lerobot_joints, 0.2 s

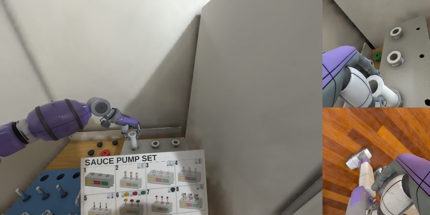R joints -11 29 -45 51 7 21 -152, -28 -214 491, 75 43 -51, -60 12 -79, 30, tips 15 25 124, 21 69 125, 4 69 126, -12 70 122. L joints 98 62 -72 95 90 -56 -14, 556 240 980, 1 -1 -100, -72 69 -1, 21, tips 15 -27 124, 24 -64 125, 6 -64 124, -10 -43 55. Torso joints 440. Base. Camera 173 18 1354, 88 17 -45, 20 -98 0
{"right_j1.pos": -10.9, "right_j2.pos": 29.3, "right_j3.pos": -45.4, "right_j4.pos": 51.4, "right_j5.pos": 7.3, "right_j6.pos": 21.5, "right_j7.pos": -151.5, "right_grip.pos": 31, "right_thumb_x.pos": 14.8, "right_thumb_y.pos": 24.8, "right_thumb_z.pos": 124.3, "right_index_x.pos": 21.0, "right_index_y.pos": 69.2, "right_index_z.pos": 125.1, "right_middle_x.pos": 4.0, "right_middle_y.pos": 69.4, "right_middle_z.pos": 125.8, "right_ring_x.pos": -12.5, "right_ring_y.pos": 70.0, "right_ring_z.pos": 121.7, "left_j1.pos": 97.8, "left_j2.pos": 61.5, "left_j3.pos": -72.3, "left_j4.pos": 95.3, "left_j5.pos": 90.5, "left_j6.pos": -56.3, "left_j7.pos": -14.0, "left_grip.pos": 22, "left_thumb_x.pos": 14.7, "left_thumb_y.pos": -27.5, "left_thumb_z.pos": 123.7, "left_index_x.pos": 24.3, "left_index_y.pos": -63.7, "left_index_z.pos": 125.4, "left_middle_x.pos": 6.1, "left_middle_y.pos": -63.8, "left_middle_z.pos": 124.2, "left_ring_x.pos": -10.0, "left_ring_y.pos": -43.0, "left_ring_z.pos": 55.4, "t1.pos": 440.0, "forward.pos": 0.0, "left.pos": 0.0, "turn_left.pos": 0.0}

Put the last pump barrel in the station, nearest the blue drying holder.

{"right_j1.pos": -10.9, "right_j2.pos": 29.3, "right_j3.pos": -45.4, "right_j4.pos": 51.4, "right_j5.pos": 7.3, "right_j6.pos": 21.5, "right_j7.pos": -151.5, "right_grip.pos": 31, "right_thumb_x.pos": 14.6, "right_thumb_y.pos": 24.5, "right_thumb_z.pos": 124.3, "right_index_x.pos": 21.0, "right_index_y.pos": 69.1, "right_index_z.pos": 124.8, "right_middle_x.pos": 4.0, "right_middle_y.pos": 69.4, "right_middle_z.pos": 125.8, "right_ring_x.pos": -12.5, "right_ring_y.pos": 70.3, "right_ring_z.pos": 121.8, "left_j1.pos": 98.0, "left_j2.pos": 61.0, "left_j3.pos": -72.5, "left_j4.pos": 95.0, "left_j5.pos": 90.0, "left_j6.pos": -56.9, "left_j7.pos": -13.7, "left_grip.pos": 6, "left_thumb_x.pos": 16.9, "left_thumb_y.pos": -48.2, "left_thumb_z.pos": 116.8, "left_index_x.pos": 22.1, "left_index_y.pos": -51.9, "left_index_z.pos": 121.6, "left_middle_x.pos": 5.8, "left_middle_y.pos": -54.8, "left_middle_z.pos": 120.5, "left_ring_x.pos": -10.0, "left_ring_y.pos": -42.3, "left_ring_z.pos": 56.0, "t1.pos": 440.0, "forward.pos": -0.2, "left.pos": 0.1, "turn_left.pos": 0.0}
